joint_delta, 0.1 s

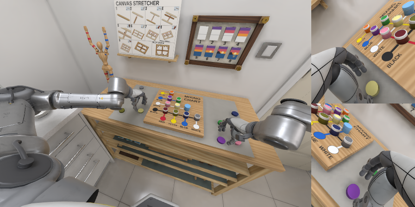R joints 60 77 -61 129 -125 63 -120, 508 -216 63, 2 1 -100, 97 26 3, 55, tips 13 15 134, 26 86 136, 7 87 135, -11 43 71. L joints 46 76 -58 132 43 -60 61, 579 269 63, 2 -1 -100, -96 27 -2, 55, tips 13 -15 134, 26 -86 135, 7 -87 135, -11 -43 71. Torso joints 625. Base. Camera 134 25 531, 71 22 -67, 30 -95 0

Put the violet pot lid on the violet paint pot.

R479487492496467493509491t501505500i500495500m500495500r500500500 L500500500500500500500499t500500500i500500500m500500500r500500500 B500500500
